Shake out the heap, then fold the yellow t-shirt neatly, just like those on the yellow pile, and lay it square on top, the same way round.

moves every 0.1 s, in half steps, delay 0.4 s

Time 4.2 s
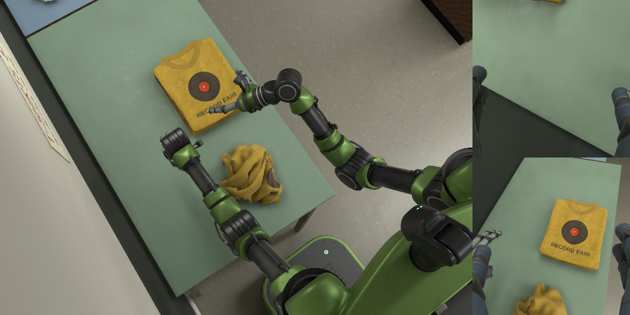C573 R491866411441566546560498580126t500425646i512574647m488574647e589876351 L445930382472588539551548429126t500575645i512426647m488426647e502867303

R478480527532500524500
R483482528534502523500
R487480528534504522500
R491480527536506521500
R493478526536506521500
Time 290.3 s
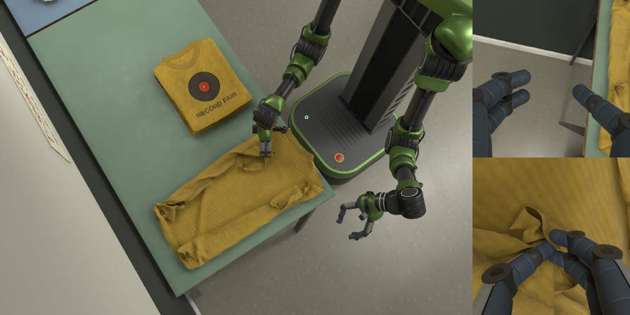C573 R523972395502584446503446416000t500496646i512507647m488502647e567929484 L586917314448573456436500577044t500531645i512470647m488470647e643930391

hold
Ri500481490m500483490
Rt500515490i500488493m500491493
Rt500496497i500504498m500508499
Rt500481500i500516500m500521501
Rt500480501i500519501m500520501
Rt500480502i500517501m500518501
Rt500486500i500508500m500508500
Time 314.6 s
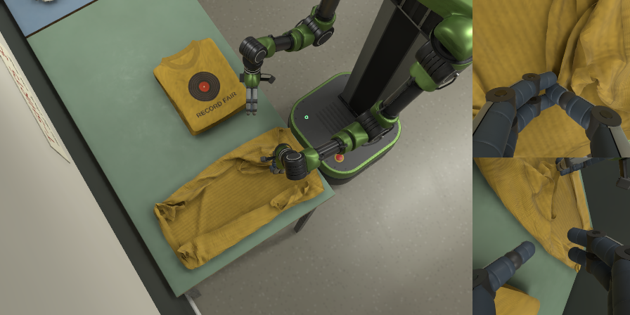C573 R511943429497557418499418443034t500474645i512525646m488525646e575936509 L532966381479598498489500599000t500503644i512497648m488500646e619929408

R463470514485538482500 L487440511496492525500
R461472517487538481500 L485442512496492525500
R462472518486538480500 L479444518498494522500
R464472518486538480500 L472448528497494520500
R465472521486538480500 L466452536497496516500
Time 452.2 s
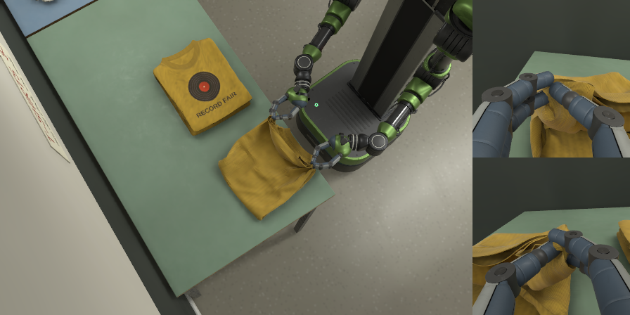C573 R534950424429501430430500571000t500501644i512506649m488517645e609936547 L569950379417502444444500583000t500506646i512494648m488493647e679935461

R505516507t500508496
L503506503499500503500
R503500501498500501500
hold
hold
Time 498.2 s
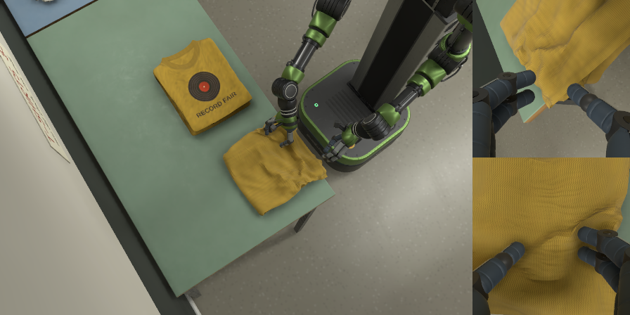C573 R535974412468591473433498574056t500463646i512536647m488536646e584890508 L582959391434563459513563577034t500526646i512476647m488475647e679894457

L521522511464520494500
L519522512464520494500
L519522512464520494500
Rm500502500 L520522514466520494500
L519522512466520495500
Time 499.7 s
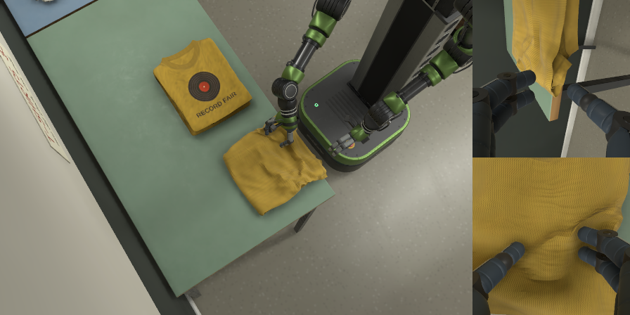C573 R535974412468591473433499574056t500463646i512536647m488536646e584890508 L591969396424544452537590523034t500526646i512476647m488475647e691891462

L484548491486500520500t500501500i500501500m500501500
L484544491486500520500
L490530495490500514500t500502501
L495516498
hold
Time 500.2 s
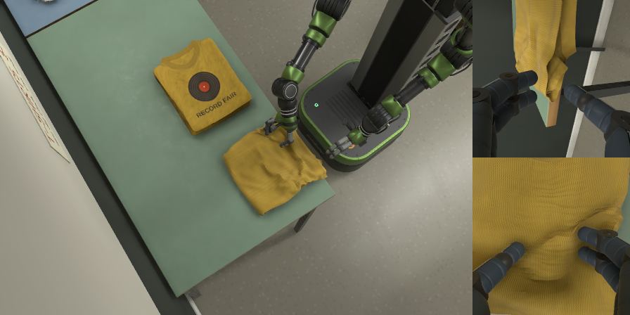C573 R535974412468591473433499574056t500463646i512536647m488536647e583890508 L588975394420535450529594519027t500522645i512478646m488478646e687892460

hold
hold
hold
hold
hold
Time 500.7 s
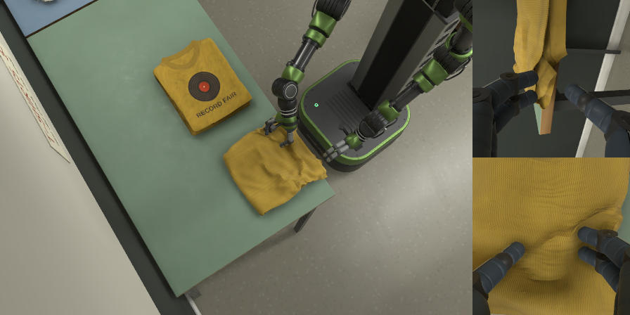C573 R535974412468591473433498574056t500463646i512536647m488536647e584890508 L586981393418524449521597513028t500523645i512478646m488478646e682894457

hold
L494502502499500503500t500496500i500504500m500504500
L486506503
L480510503498500505500t500499500i500501500m500501500
L477510502498500505500t500495498i500503499m500503499
L480506499t500499500i500501500m500501500
L484504497t500495498i500503499m500503499
L485500495498500501500t500491497i500507498m500507498
L485500493t500487495i500509497m500509497
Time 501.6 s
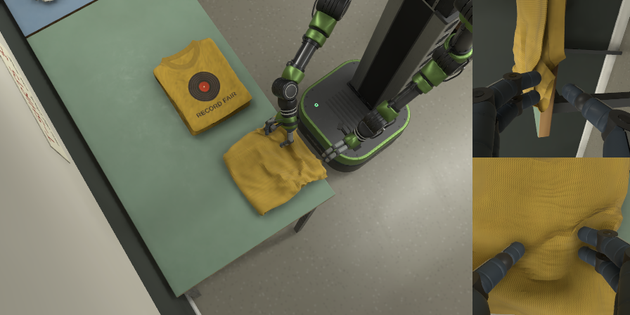C573 R535974412468591473433498574056t500463646i512536647m488536647e584890508 L584982393418523448519597512022t500520645i512481646m488481646e681894455

L486500492t500491497i500507498m500507498
L487500494t500508503i500495502m500495502
L490500495i500493503
Lt500510504m500493503
hold
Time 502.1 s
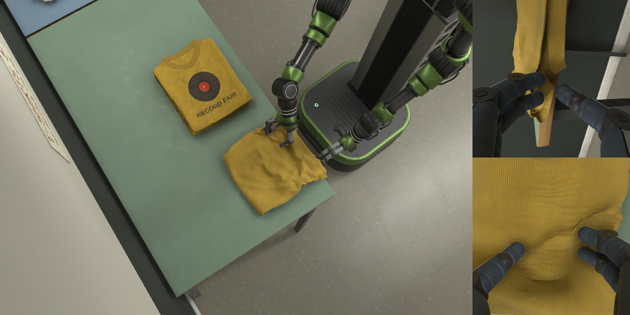C573 R535974412468591473433498574056t500463646i512536647m488536647e584890508 L581982392417521448517598511006t500511642i512487644m488488644e677895453

hold
hold
hold
hold
hold
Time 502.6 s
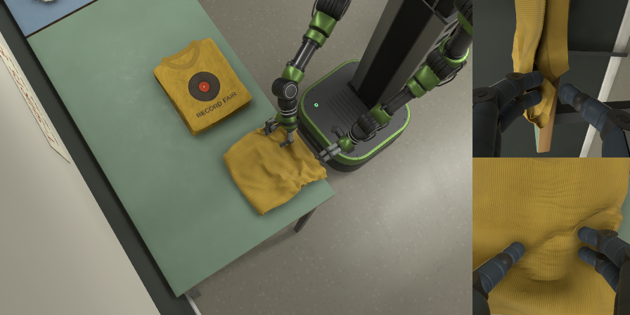C573 R535974412468591473433498574056t500463646i512536647m488536647e584890508 L579983391417521448518598511019t500518645i512483646m488483647e676895451

hold
Lt500495500i500504500m500505500
hold
Lt500495500i500504500m500505500
Lt500495500i500504500m500506500
Lt500495500i500504500m500505500
Lt500495500i500504500m500506500
Lt500495500i500505500m500506500
Lt500495500i500505500m500506500
Lt500495500i500505500m500506499
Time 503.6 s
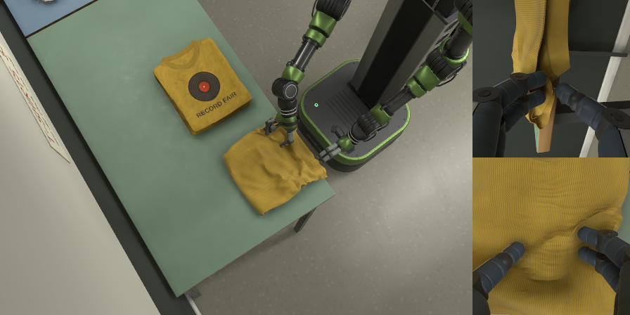C573 R535974412468591473433498574056t500463646i512536647m488536647e584890508 L579983391417521448518598511008t500513645i512487646m488488647e676895451

Lt500495500i500505500m500506499
Lt500495500i500505500
Li500505500
Lt500490495i500507497m500509496
Lt500481489i500514493m500516492
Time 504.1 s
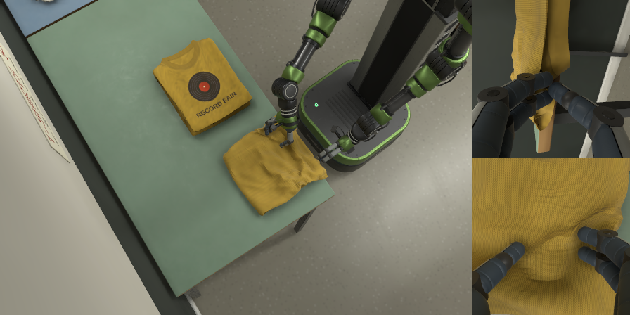C573 R535974412468591473433498574056t500463646i512536647m488536647e584890508 L579983391417521448518598511000t500506646i512494647m488495647e676895451

Lt500474484i500519489m500522488
Lt500476485
Lt500478486
hold
hold
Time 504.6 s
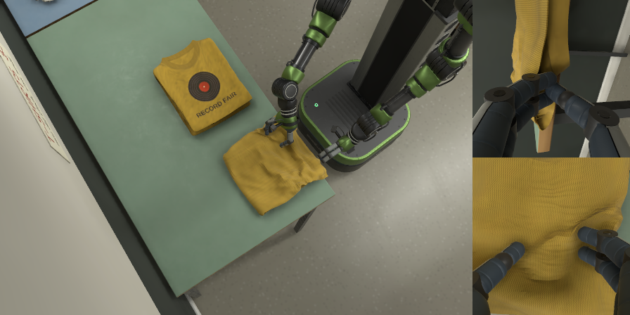C573 R535974412468591473433498574056t500463646i512536647m488536647e584890508 L579983391417521448518598511000t500502645i512497647m488498647e676895451

hold
L501492504502500499500
L501484504501500497500
L502478506501500497500
L500476506501500497500
L500476506503500497500
L500478506
L500484504501500497500
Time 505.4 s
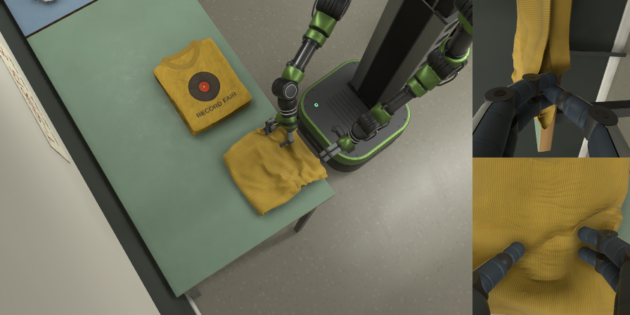C573 R535974412468591473433498574056t500463646i512536647m488536647e584890508 L579982391417522448518598512000t500500644i512498646m488499647e677895452

hold
hold
hold
hold
L496498508
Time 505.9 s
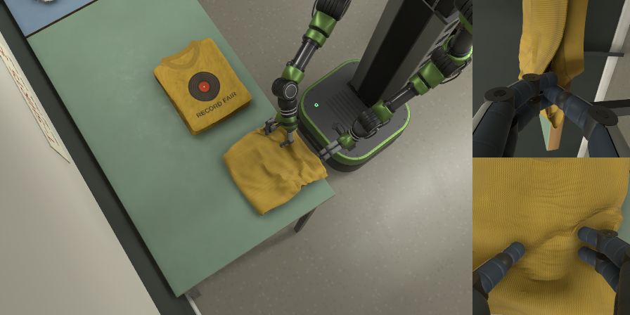C573 R535974412468591473433498574056t500463646i512536647m488536647e584890508 L579978392418524448520597513000t500500644i512498646m488499647e680894454

L494496513
L490496519
L489496521
L489496521
L489496521
L489496521
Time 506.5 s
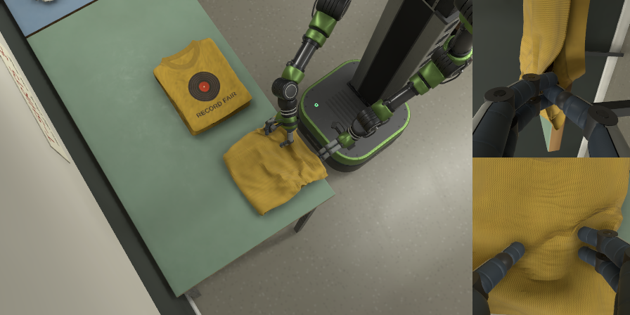C573 R535974412468591473433498574056t500463646i512536647m488536647e584890508 L578977393418524448521597513000t500500644i512498646m488499647e680894454

L489496521
hold
L495496508
hold
L499498503
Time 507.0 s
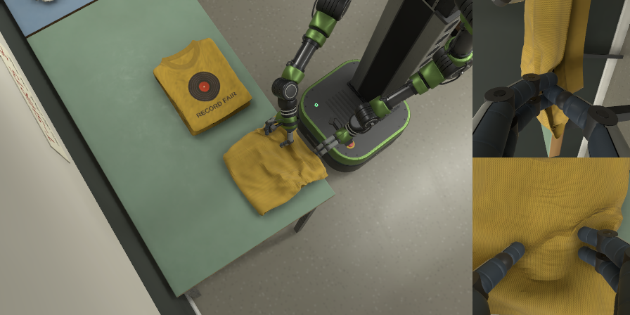C573 R535974412468591473433498574056t500463646i512536647m488536647e584890508 L576977397418524448521597513000t500500644i512498646m488499647e681894452

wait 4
L510500505t500481488i500516491m500517490
L520502508t500495495i500504496m500504496
L529504508t500513500i500488500m500487500
L531504508t500522501i500486500m500479501
L530506500i500481502m500482501
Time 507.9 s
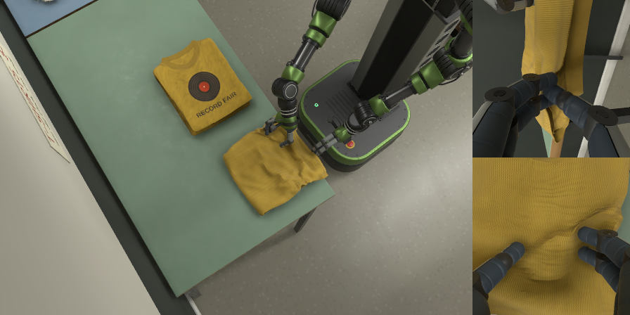C573 R535974412468591473433498574056t500463646i512536647m488536647e584890508 L575976398418524448521597513000t500500644i512498646m488499647e681894452

L531508491t500514501i500486501m500487500
L528510483
L528512479t500503500i500497500
L526512478
L526510479
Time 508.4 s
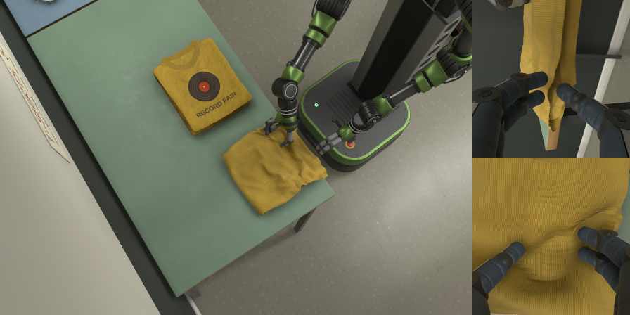C573 R535974412468591473433498574056t500463646i512536647m488536647e584890508 L579977399418524448521597513017t500518645i512485646m488483647e684894453

L520506486
hold
hold
L502500499
L500500500
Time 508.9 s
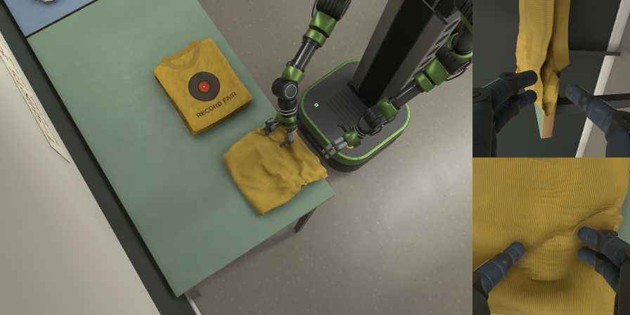C573 R535974412468591473433498574056t500463646i512536647m488536647e584890508 L585980395418524449521597513030t500524645i512477647m488478646e684894456

hold
R501500504
Re501508504 L501496502e505506502
Re505518507 Le509512507
Rm500501500e506530511 Le514522510
R501498502e507540512 L501498502e519530512
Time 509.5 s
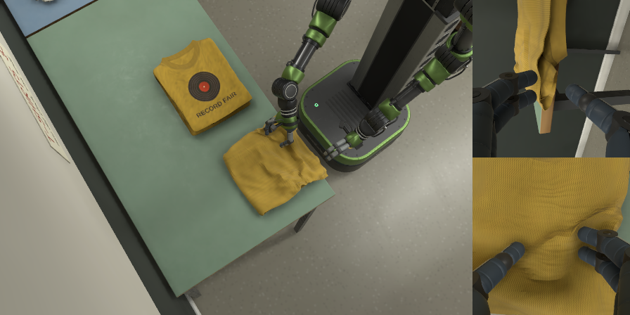C573 R535974412468591473433498574056t500463646i512536647m488536647e584890508 L586980394418524448521597513030t500524645i512477647m488477646e683894457

Re509548514 Le523536515
Re510554515 Le523540517
Re510556515 Le525542516
Re509558514 Le523544517
Re507556512 Le523544515
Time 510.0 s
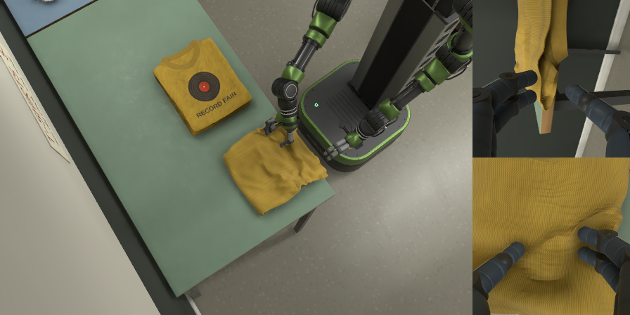C573 R535974412468591473433499574056t500463646i512536647m488536646e584894509 L586980394418524448521597513030t500524645i512477647m488477646e685896458

R501500504e506554511 Le520542514
Re505548509 Le518538513
Re505542507 Le514534510
Rm500502501e501532504 L501500502e511526507
R501502502 Le506518504
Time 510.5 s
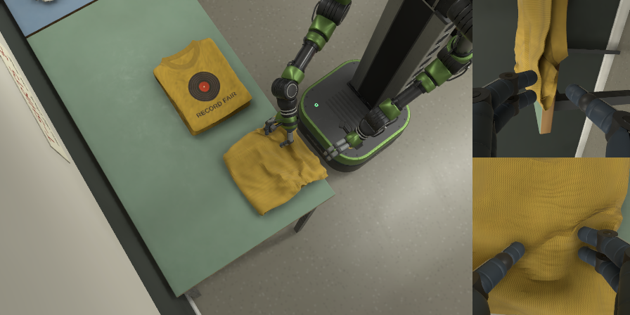C573 R535974412468591473433499574056t500463646i512536647m488536646e586905512 L586980394418525448521597513030t500524645i512477647m488477646e690905461

hold
hold
hold
L501502502499500503500t500501500i500499500m500498500
L499504503495496508500i500498500
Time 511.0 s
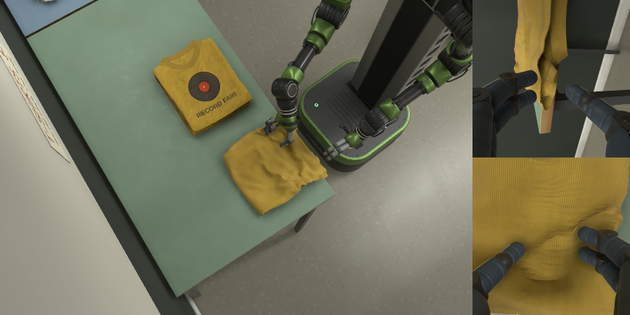C573 R535974412469591473433499574056t500463646i512536647m488536647e587913513 L586980394418525448521597513030t500524645i512477647m488477646e693911463

L497506503487492516500
L496508506482488522500t500501500i500499500
L496508506481488524500
L495506508483490523500
L495506508485492523500
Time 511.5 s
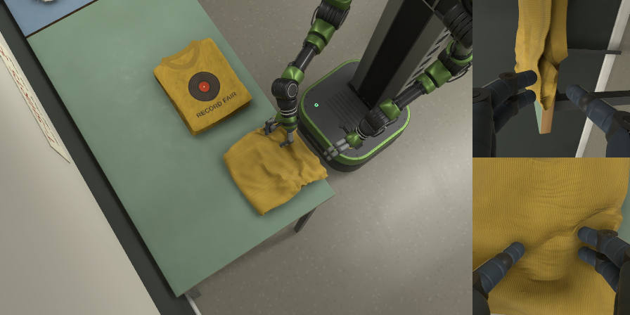C573 R535974412468591473433499574056t500463646i512536647m488536647e587914513 L586980394418523448519597512032t500525645i512477647m488476646e693912463

L495506508484492521500
L495506508486492520500
L495506508486492520500
L496506506485490523500
L494506507483490523500
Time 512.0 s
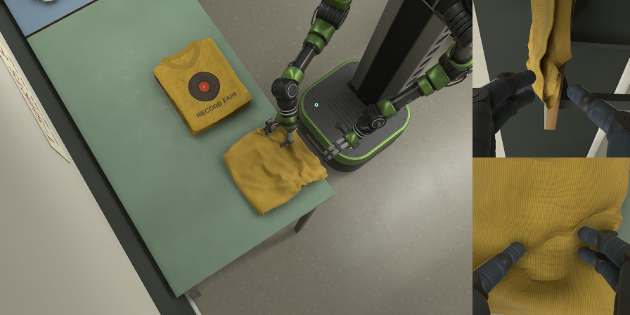C573 R535974412468591473433499574056t500463646i512536647m488536647e587914513 L585981395420504440504600501033t500526645i512476647m488476646e693912458

L488500502485492523500
L482496498
R501500504 L479494491
L477494485
L478494482
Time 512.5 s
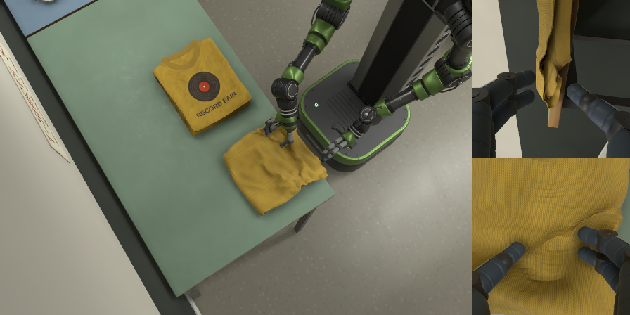C573 R535974412468591473433499574056t500463646i512536647m488536647e587914513 L585983395425487435491599490033t500526645i512476647m488476646e688914453

L478494482
Rm500502500 L482496487
hold
hold
hold
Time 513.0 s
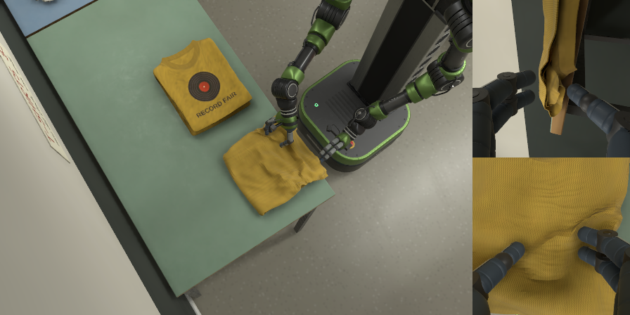C573 R535974412468591473433499574056t500463646i512536647m488536647e587914513 L580982393427479434484598486033t500526645i512476647m488476646e682916450

L500498500
hold
hold
L498496501
L498494501
L498494501
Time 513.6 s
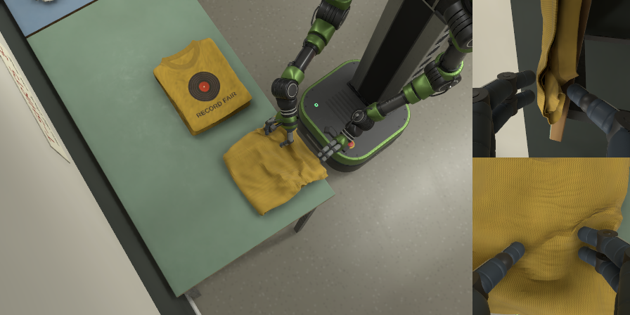C573 R535974412468591473433499574056t500463646i512536647m488536646e587914513 L578982392427479434485598486033t500526645i512476647m488476646e680916450

hold
hold
hold
Lt500495500i500505500m500504500
hold
Li500505500m500504500
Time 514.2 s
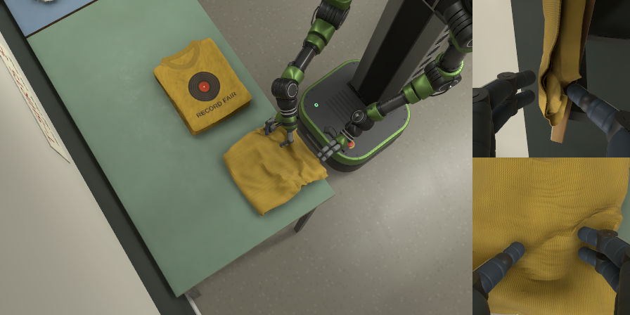C573 R535974412469591473433499574056t500463646i512536647m488536646e587914513 L578981391427479434485598486033t500526645i512476647m488476646e681916450

Lt500495500i500505500m500504500
Rm500501501 Li500505500m500504500
Lt500496500i500505500m500504500
Lt500495500i500505500m500504500
Li500505500m500504500
Lt500495500i500505500m500504500
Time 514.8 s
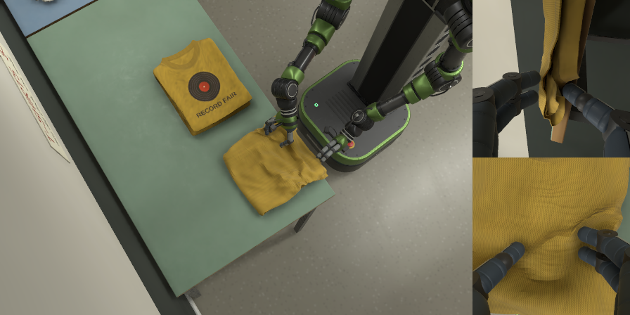C573 R535974412469591473433499574056t500463646i512536647m488536646e587914513 L578981391427479434485598486023t500520645i512481647m488480646e681916450

Lt500495500i500506500m500504500
Lt500495500i500506500m500504500
Rm500502500 Lt500495500i500506500m500505500
Lt500495500i500506499m500505500
Lt500495500i500506499m500505500
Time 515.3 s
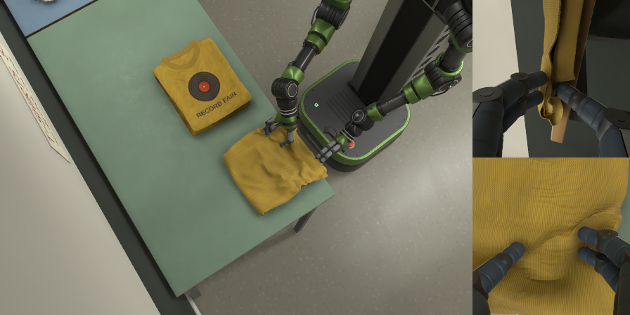C573 R535974412468591473433499574056t500463646i512536647m488536647e587914513 L578981391427479434485598486010t500514645i512488647m488486646e681916450

Lt500495500i500506499m500505500
Lt500494499m500505500
Lt500498499m500506500
Li500503498m500507499
Lt500491496i500508497m500506497
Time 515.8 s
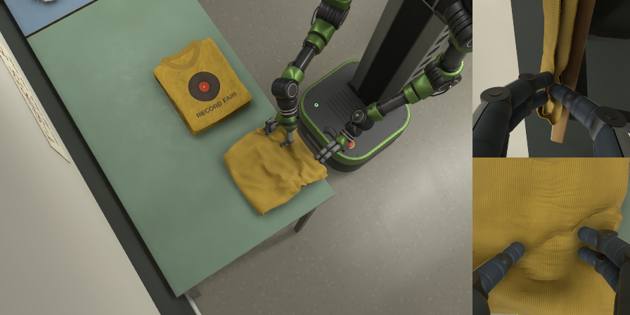C573 R535974412468591473433499574056t500463646i512536647m488536647e587914513 L578981391427479434485598486000t500508646i512494647m488491647e681916450

Lt500482491i500514493m500512493
Lt500474486i500520490m500517490
Lt500473485i500522489m500519490
Lt500474485
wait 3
L498492507501500497500
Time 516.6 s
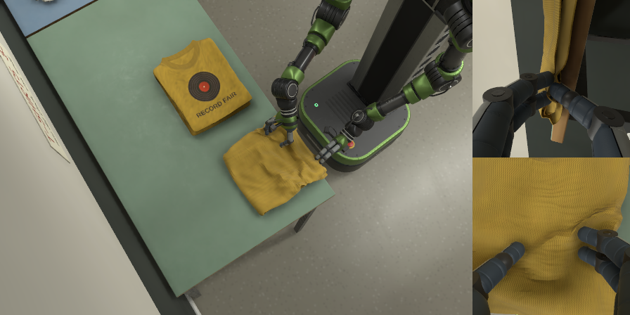C573 R535974412468591473433499574056t500463646i512536647m488536647e587914513 L578981391427479434485598486000t500507646i512494648m488495647e681916450

L496486512503500497500
L496482517504500494500
Rm500502501 L496482518506500493500
L497486514
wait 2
Rm500502500
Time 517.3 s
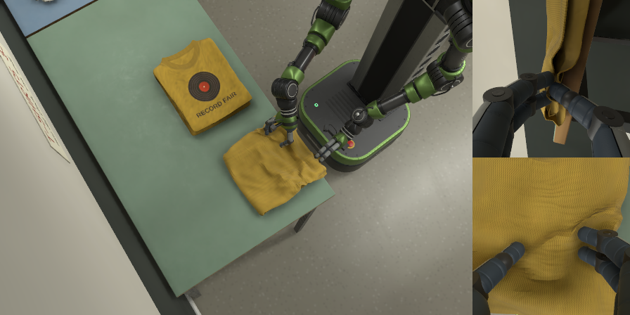C573 R535974412468591473433499574056t500463646i512536647m488536647e587914513 L577979393427482434487598488000t500507646i512494648m488495647e683916450

hold
hold
L504496505503500497500
L508492510507500491500
L511490513510500488500
L511488513512500487500
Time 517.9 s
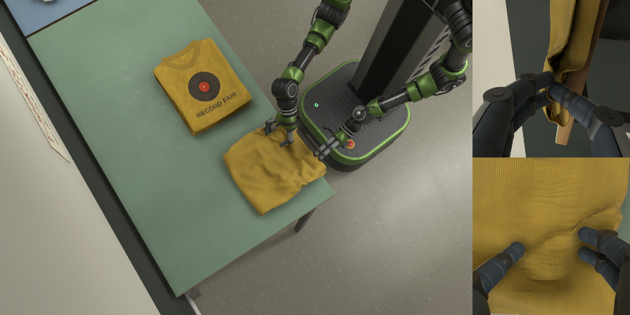C573 R535974412468591473433499574056t500463646i512536647m488536647e587914513 L577978394427484434488599490000t500507646i512494648m488495647e685915450

L507486512512500487500
L500486513513500484500
L497484514513500484500
L495486515513500484500
L496490512511502489500
